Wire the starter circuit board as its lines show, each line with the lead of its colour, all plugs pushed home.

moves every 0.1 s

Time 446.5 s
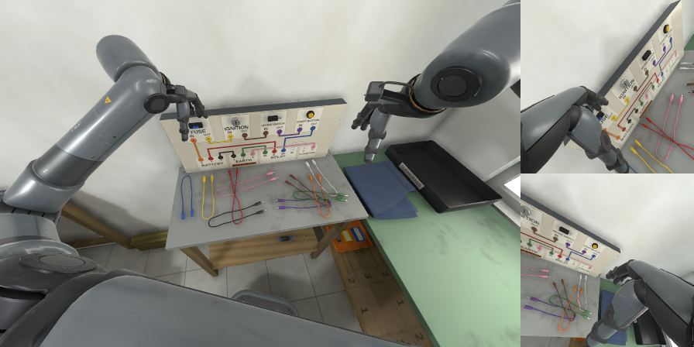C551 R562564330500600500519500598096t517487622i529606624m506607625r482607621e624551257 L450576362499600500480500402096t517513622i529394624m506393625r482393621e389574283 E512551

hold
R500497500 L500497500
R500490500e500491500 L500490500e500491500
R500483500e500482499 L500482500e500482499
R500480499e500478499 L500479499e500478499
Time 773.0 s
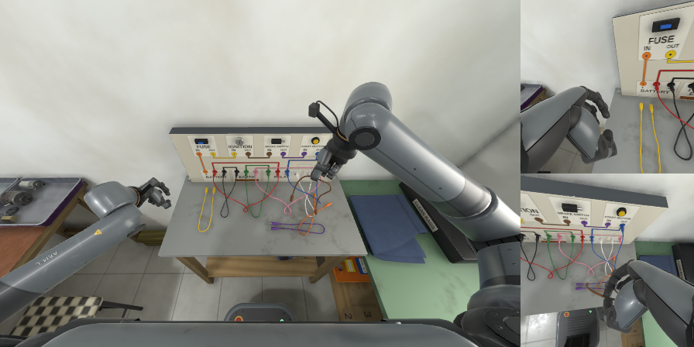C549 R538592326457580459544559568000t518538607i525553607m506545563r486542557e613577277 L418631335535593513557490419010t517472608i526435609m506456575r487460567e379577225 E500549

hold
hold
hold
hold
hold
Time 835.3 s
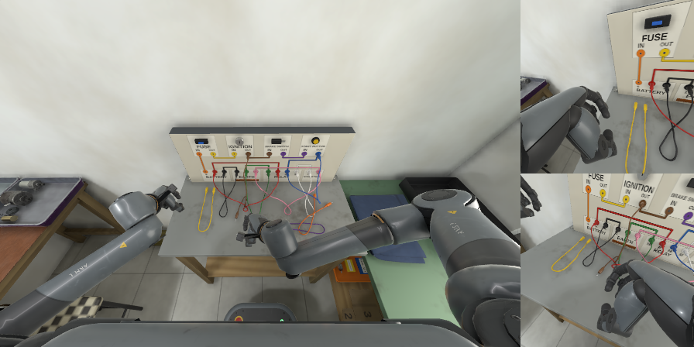C549 R492650311460591486497514599011t517527608i526565609m506544575r487540566e599578292 L429636335533592522566494425010t517472608i526435609m506456575r487460567e384589226 E500549

R552489508499502500500e542469475 L548520496508487500500
R553490509e538468471 L550521495508486501500
R551491508500502500500e535467469 L550520496508486502500
R545492507e526470472 L551520496508487503500
R538493506500501500500 L551521496507487504500
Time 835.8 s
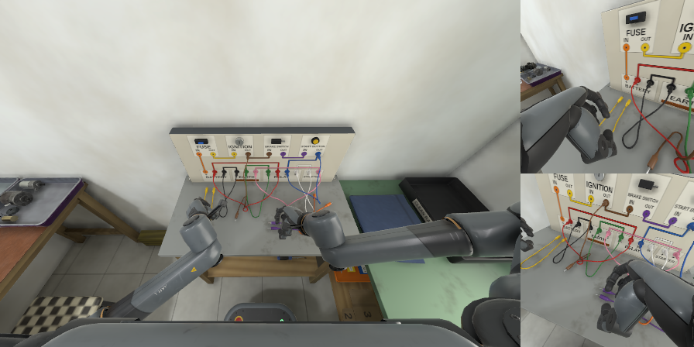C549 R519645316460591487500514599011t517527608i526565609m506544575r487540566e618560277 L456647333522588543583506445010t517472608i526435609m506456575r487460567e407613231 E500549

R528494505 L549521496506487505500
R520496504500501500500 L548522496506487505500e552520518
R510498502 L540523497505489505500e544513517
L529524498503492504500e534507512
L516523498502496502500
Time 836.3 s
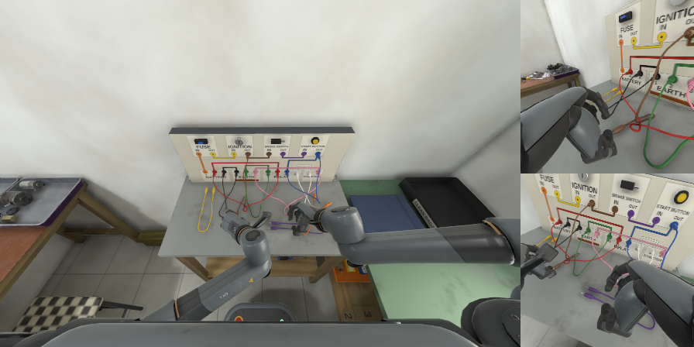C549 R528643317459590487501514599011t517527608i526565609m506544575r487540566e622554270 L479660332503584555592519466010t517472608i526435609m506456575r487460567e432622240 E500549

L505519499
L500511500
L499503500499500499500
hold
hold
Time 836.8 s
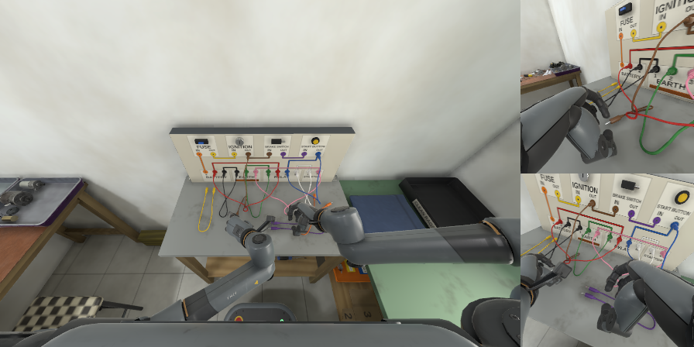C549 R528643317459590487501514599011t517527608i526565609m506544575r487540566e623555270 L480665332503583555592519467010t517472608i526435609m506456575r487460567e435623240 E500549

L495503502t500497500i500503500
R500500500 L490507506500499501500t501498499i500501499
L483514511500498501500t501496499i500503499m500500498r500500498
L480519513500498500500t501500500i500500501m500500501r500501500
L485517509t500499500i500502500m500500499r500500499
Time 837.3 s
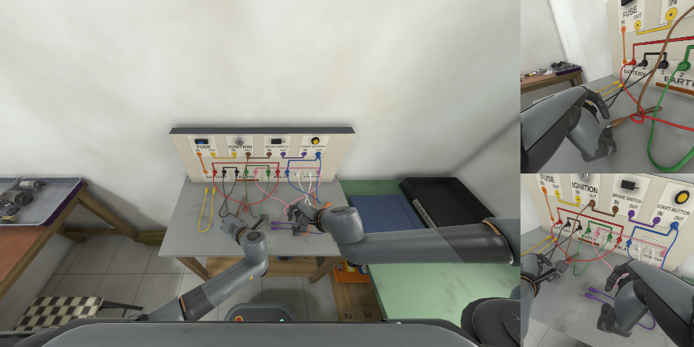C549 R529643317459590487501514599011t517527608i526565609m506544575r487540566e623555270 L474671336501584555593520469006t518469607i525437608m506456574r487460566e433622241 E500549

L494511504t500498499i500504499m500500498r500500498
L498509500t499501500i500501500m500500501r500500501
L498510500t499499500i500502500m500500501r500500501
L498510501t499496500i500503499m500500498r500499498
Lt497500501i500499500m500500501r500500501
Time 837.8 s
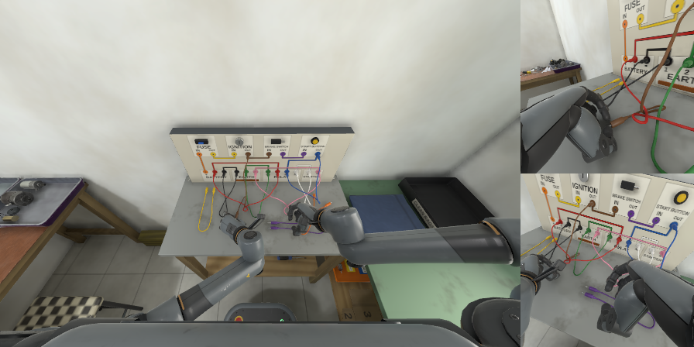C549 R528643318459590488501514599011t517527608i526565609m506544575r487540566e622555271 L473673337502583555593518469004t520468606i525441608m506456574r487460566e433622242 E500549

Lt497500502i500498501m500500501r500500501
Lt496501502
L498509501500499501500
L498506501499499495500t495501502
L497504500497500489500e491499494
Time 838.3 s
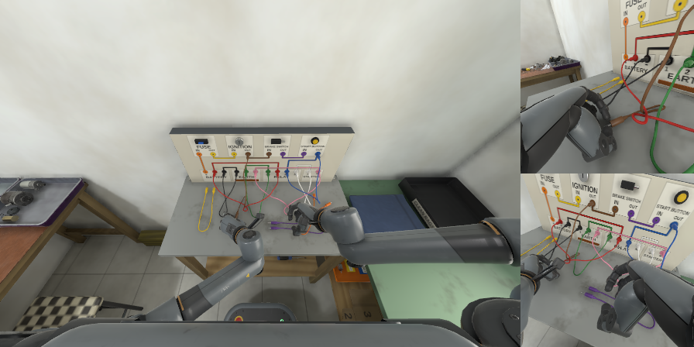C549 R528643318459590488501514599011t517527608i526565609m506544575r487540566e622555270 L473673337506584554594513469003t519467607i525439609m506456575r487460566e432622241 E500549

L497504499497500486500t495502502e489498492
L498506499497500486500e492499491
L499505499498500491500t496503501e496499494
Le498500498
L500506498
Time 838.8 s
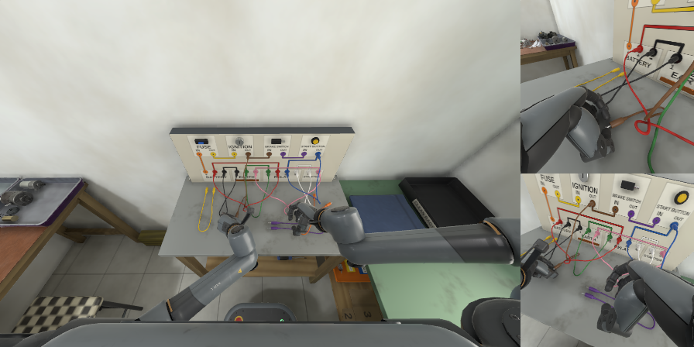C549 R529643318459591488501514599011t517527608i526565609m506544575r487540566e623554270 L473673337522583551595495468005t515468608i525439609m506456575r487460566e429622238 E500549

Lt500502501r500500501
hold
hold
R500500499 L500504499t501495500i499505500
R500500499 L500503499t502495500
Li500505500
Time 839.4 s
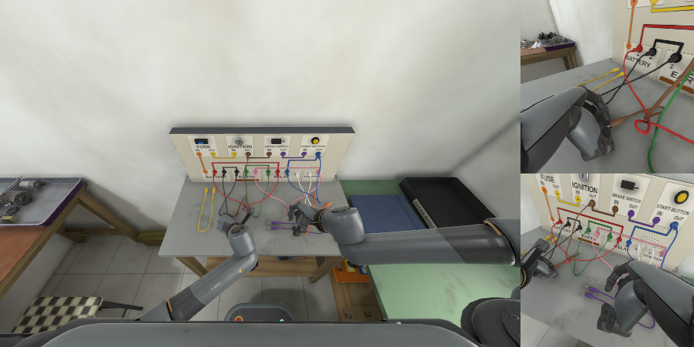C549 R529642317459590488501514599011t517527608i526565609m506544575r487540566e623554270 L473673337522584551595495468000t516465608i525442609m506456575r487460567e429622238 E500549

Lt501497500i499505500
Lt500497500i499505500
Lt500501499i500501499
Lt501499498i500501498m500500499r500500499
Lt501498498i500503497m500500497r500500497
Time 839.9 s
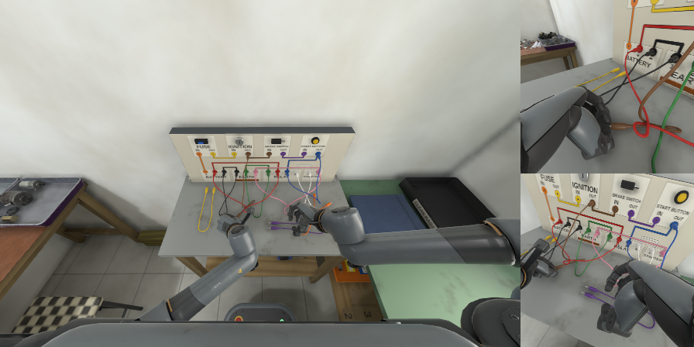C549 R529642317459590487501514599011t517527608i526565609m506544575r487540566e623554270 L473673337522583551595495468000t517464607i525446608m506456575r487460567e429622238 E500549

Lt501495498i500506498
Lt500497499i500504499m500500497r500500497
L500501496t500496499m500500497r500500497
R500500500 L499500493500501499500m500500497r500500497
L497498489500504500500m500500497
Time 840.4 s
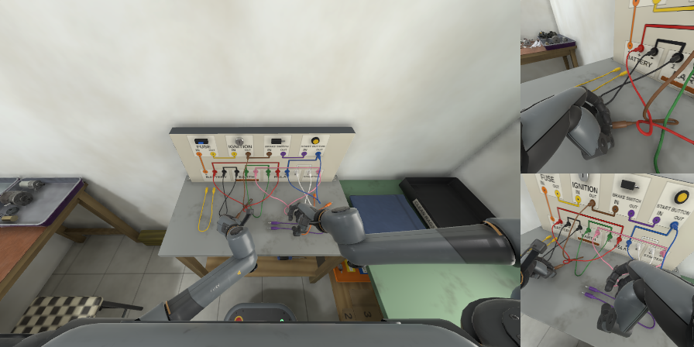C549 R529642317459590487501514599011t517527608i526565609m506544575r487540566e623554269 L473672335523583551594494468000t517462607i524448608m506456570r487460562e428621236 E500549

R498500499 L495497485500508500500t501495498i500504497m500500497r500499497
R491501499500499500500 L492498480501515500500t501497499i500503498m500500497
R483502499500498500500 L488499477501522500500t501498500i500502499e455480481
R474503499500498499500 L484500479500526499500r500499500e447472485
R466504500500497499500 L481500482500528499500t500497499i500503498r500499500e448466491
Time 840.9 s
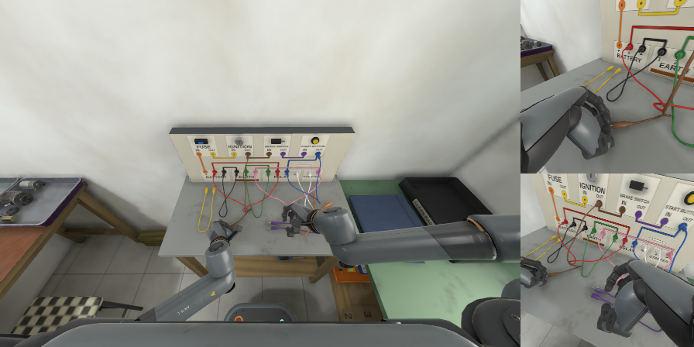C549 R522643316460591486499514599011t517527608i526565609m506544575r487540566e619558275 L468672325537583541579494439000t518462607i524448609m506456566r487459559e408613228 E500549

R459506500500496500500 L480500486500529500500t500496498i500504497r500499499e450461497
R454508498500495500500 L479500489500528499500t500496498i500504498m500499499r500499498e455459503
R453509498500495500500 L478501491500528499500t501496498i500504498m500499498
R455509499500496500500e467521527 L478501493500527500500t501496498i500504498
R472505499e477512517 L486500496500517500500t501495498i500504498r500500499
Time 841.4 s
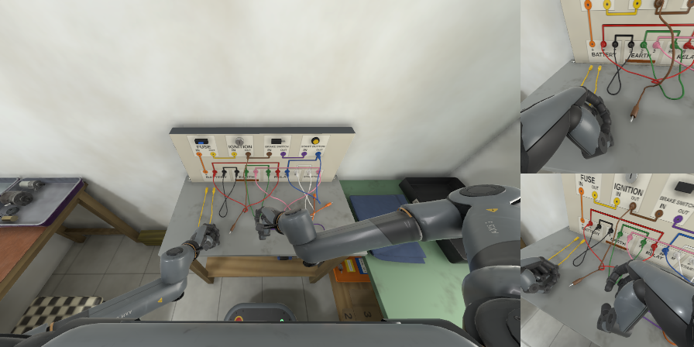C549 R497648315462591482490515598011t517527608i526565609m506544575r487540566e603571291 L457672317553583516537494407000t517460607i524450607m506455564r486457557e386592229 E500549

R492502499500499500500 Lm500500499
R501500499 L500499500
L501499500t501496498m500500499
L500500500500500500500t501500500i500501500
Lt500501500m500501502r500500502
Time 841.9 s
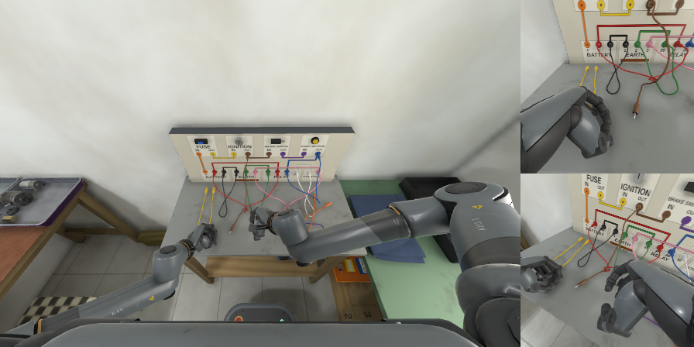C549 R495648315462591482489515598011t517527608i526565609m506544575r487540566e601572292 L456672317554583513532494405000t517460607i524450608m506455563r486457557e384590229 E500549

Li500501500m500501504r500501503
Lr500501503
L501500500t500499499m500500503r500501502
R503499500 L501497500i500500499
R510498502500502500500 L500489500t500502500i500495500m500500503r500501503
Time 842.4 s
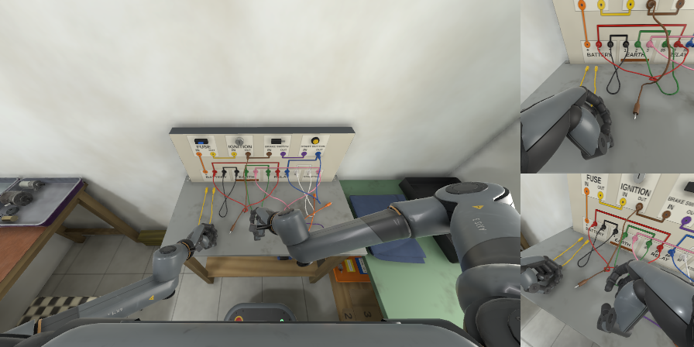C549 R496648315462591482489515598011t517527608i526565609m506544575r487540566e602572292 L456671317554583513532494405000t517462607i524450608m506456568r487459560e384590229 E500549

R520496504500505500500 L500482501500503500500t501508501i501489501m500500505r500501505
R530494506501507500500 L503478503499512501500t500511502i501487501m500500506r500500506
R539493508501508499500e524483480 L506477506499520503500t500509501i501490501m500500505r500500504
R546493510500509499500e526478476 L507483509499525504500
R548492511500510500500e526477472 L507489510499528503500i500498500
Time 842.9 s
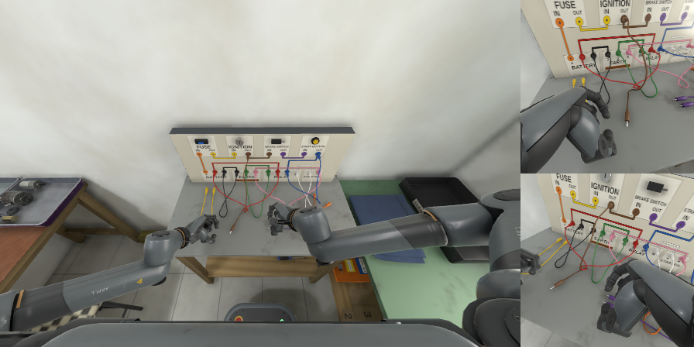C549 R513645319461591488503514599011t517527608i526565609m506544575r487540566e614564282 L458661319552585498506494400010t517472608i526436609m506456575r487459566e378576242 E500549

R546492510501510500500e521478473 L506493509500528503500
R543492508501510499500 L506495508501526503500
R541493507500509499500 L506496507501524503500
R541493508500509499500 L506496507501524503500
R543492510501509499500 L507497509501525503500
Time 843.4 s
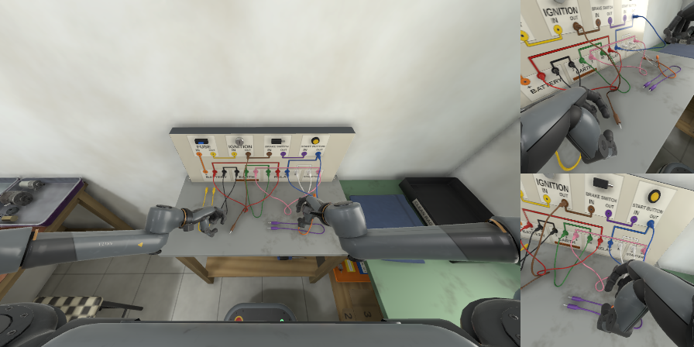C549 R538640325460592497521513597011t517527608i526565609m506544575r487540566e624552267 L461659322540588476458494409011t517473608i526435609m506456575r487460567e380560267 E500549

R546492510501510499500 L508497510502528503500
R550491511500511499500 L507497510503530503500
R551491511500511499500 L508498509503531502500
R551491510501511499500 L509498509503531502500
R551490510501511499500 L509499509503530501500
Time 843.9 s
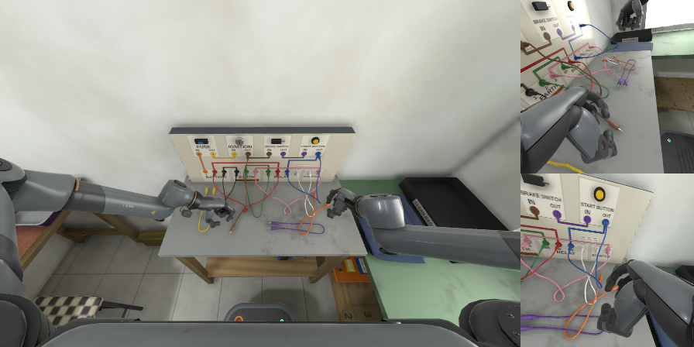C549 R565636331462592506541511591011t517527608i526565609m506544575r487540566e628540253 L465658327519591463416495445011t517473608i526435609m506456575r487460567e394549290 E500549

R549491510500511499500 L509500508503530500500
R543492509500510499500 L510501508503531500500
R535493508500508499500 L509504508503529499500
R526496506500506499500 L508508507502525499500
R518497504 L506512505501520499500
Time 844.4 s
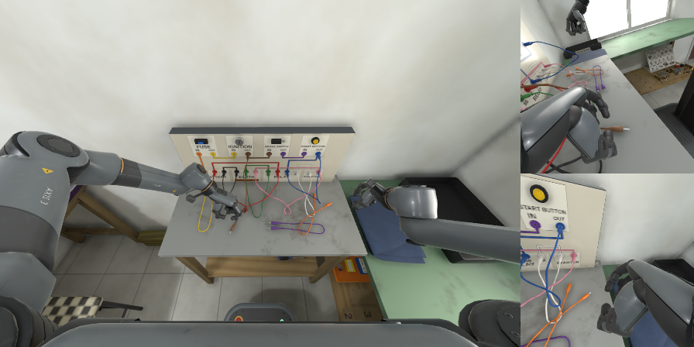C549 R587632336464593512555510583011t517527608i526565609m506544575r487540566e627533245 L469660331499593464400497497011t517473608i526435609m506456575r487460567e410553302 E500549

R508498501500502500500 L504515503501512499500
R502499500 L502514501
L500508499500501500500
hold
hold
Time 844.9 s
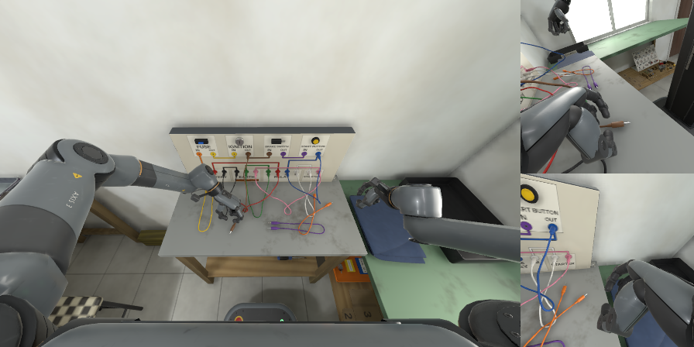C549 R589631336465593513557510582011t517527608i526565609m506544575r487540566e627533245 L470665332495593465400498509011t517473608i526435609m506456575r487460567e415559305 E500549

hold
L503503500500498500500t500496500i499504500
L505508499500497500500t501497499i500502499m500500499
L508516498500497500500t500498500i500502500m500500499
L510521498500496500500t500500499i500501499
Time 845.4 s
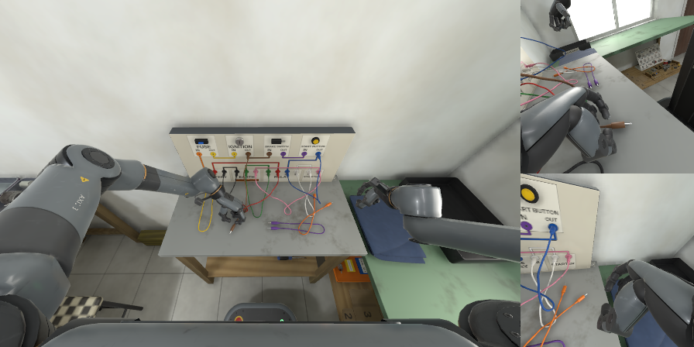C549 R589631336465593513557510582011t517527608i526565609m506544575r487540566e627533245 L473670332497593464400498505007t517470608i525437609m506456574r487460567e416562305 E500549

L507517499t500498499i500503499m500500499r500500499
L503510500t500501500i500500501m500500501r500501500
L500505500t500499500i500502500m500500501r500500499
L500504499t500497500i500504499m500500498r500500498
Lt500495499i499506497r500500497
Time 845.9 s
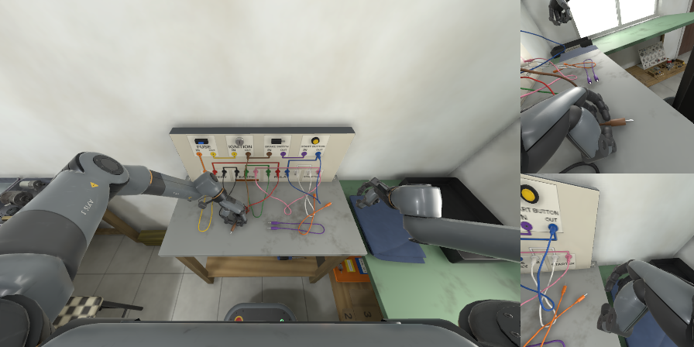C549 R589631337465593513557510582011t517527608i526565609m506544575r487540566e627533245 L474674332497594465400498503004t518469606i525441608m506456573r487460565e418566305 E500549

L500504499t500495499m500500497r500500497
Lt499501502i500496502m500500502r500500502
hold
Lt498504503r500500503
L500503499t497504504
